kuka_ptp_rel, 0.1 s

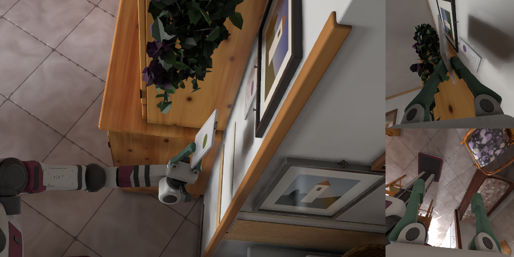R joints 14 135 117 -43 84 -157, 271 -287 423, 0 0 -100, 0 -100 0, 100. L joints 40 16 56 -146 -67 -85, 588 269 441, 32 27 91, 94 -22 -26, 6. Torso joints 849. Camera 449 -231 1704, 10 41 -91, 99 -6 8

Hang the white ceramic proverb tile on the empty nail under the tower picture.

R: PTP_REL {A1 -0.05, A2 0.06, A3 -0.01, A4 0.03, A5 -0.05, A6 -0.04}
L: PTP_REL {A1 2.45, A2 1.02, A3 -0.82, A4 1.67, A5 2.59, A6 -2.61}
L: GRIP(0.3)
